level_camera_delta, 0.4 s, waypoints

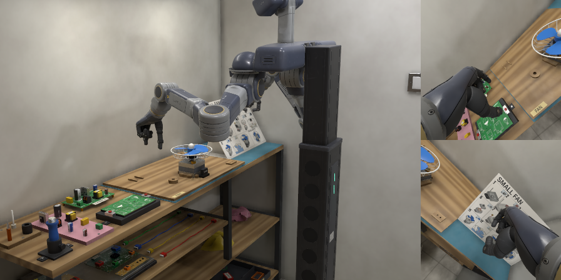R 184 426 2233, -1 100 -1, -93 0 37, 14, tips 17 27 106, 17 68 108, 6 44 74, -10 41 66, -22 39 60. L -223 435 1691, 0 100 0, 70 0 -71, 48, tips 15 -4 125, 15 -89 126, 7 -44 74, -10 -41 66, -21 -39 59. Base. Camera 1476, 0 24 97, 100 2 0

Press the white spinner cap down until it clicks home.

R500500500500500500501t500500500i500500500m500500500r500500500l500500500 L500501502500500500499t500500500i500500500m500500500r500500500l500500500 B500500500
